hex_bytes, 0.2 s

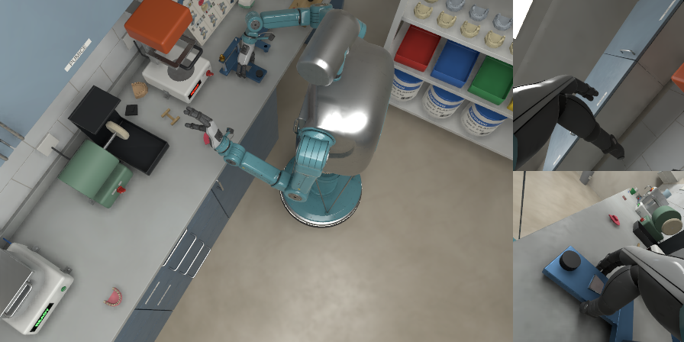R -152 1630 1048, 0 100 0, -53 0 -85, 63, tips 15 9 125, 24 86 126, 7 86 125. L -328 1312 652, -91 -23 36, -24 97 -1, 96, tips 15 12 123, 21 -106 124, 4 -106 125. Base. Camera 2548, -6 94 32, 100 7 0

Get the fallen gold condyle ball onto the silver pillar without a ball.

8318358038028008388138018297E77FE7D07F37F47CA7F1800800800800800800000800800800800800800800800800800800800
